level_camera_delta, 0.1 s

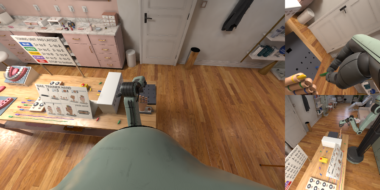R -5 584 456, 33 93 15, -1 -15 99, 0, tips 19 48 148, 23 64 150, 8 54 76, -14 51 67. Base. Head -6 55. Camera 1722, 0 82 57, 100 0 0

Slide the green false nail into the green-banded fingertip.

R489495484499516500500t503511496i501489496m500500500r500500500 B500500500 E499500
